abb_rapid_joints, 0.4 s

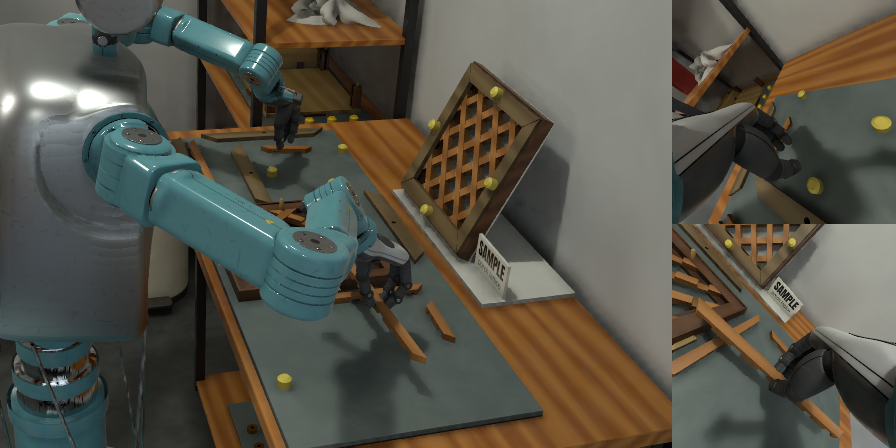R joints 90 66 -94 130 41 -68 73, 484 -252 83, 0 0 -100, 100 2 0, 11, tips 15 33 124, 22 59 125, 4 59 126. L joints 94 61 -96 108 46 -83 99, 552 370 83, 0 -1 -100, -70 -71 1, 26, tips 15 -27 124, 21 -67 125, 4 -68 125. Torso joints 220. Base. Camera -177 -1454 965, 38 79 -48, 92 -39 8
T_ROB_R: MoveAbsJ [90.2,66.2,-94.3,129.9,41.0,-67.7,73.2], vmax, fine, tool0;
T_ROB_R: g_MoveTo 11.0;
T_ROB_R: Set_thumb [15.5,32.6,124.1];
T_ROB_R: Set_index [21.7,58.7,125.3];
T_ROB_R: Set_middle [3.5,58.5,125.6];
T_ROB_L: MoveAbsJ [94.4,61.0,-95.6,107.8,46.1,-83.3,98.6], vmax, fine, tool0;
T_ROB_L: g_MoveTo 25.6;
T_ROB_L: Set_thumb [15.0,-26.6,124.3];
T_ROB_L: Set_index [21.1,-66.8,125.4];
T_ROB_L: Set_middle [3.7,-67.6,125.4];
Set_torso [220.1];
Set_base [0.0,0.0,0.0];

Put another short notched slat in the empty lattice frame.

T_ROB_R: MoveAbsJ [94.1,59.9,-97.1,122.8,55.3,-50.0,41.2], vmax, fine, tool0;
T_ROB_R: g_MoveTo 0.0;
T_ROB_R: Set_thumb [15.5,45.6,120.1];
T_ROB_R: Set_index [20.9,50.1,122.4];
T_ROB_R: Set_middle [3.9,52.9,123.3];
T_ROB_L: MoveAbsJ [92.8,53.2,-92.9,82.5,49.9,-88.8,106.7], vmax, fine, tool0;
T_ROB_L: g_MoveTo 25.7;
T_ROB_L: Set_thumb [15.1,-26.5,124.3];
T_ROB_L: Set_index [21.1,-67.1,125.4];
T_ROB_L: Set_middle [3.7,-67.7,125.4];
Set_torso [219.1];
Set_base [0.1,0.0,0.0];
